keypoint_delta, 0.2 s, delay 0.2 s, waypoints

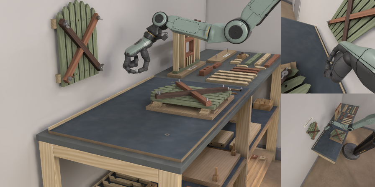R -28 433 1713, -1 100 0, -98 -1 -22, 2, tips 22 40 128, 25 70 130, 8 53 82, -14 50 72. Base. Camera 580, -1 29 96, 100 2 0

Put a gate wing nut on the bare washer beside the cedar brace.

R553512529495501506511501493t501502499i500497499m500500499r500500500 B500500500
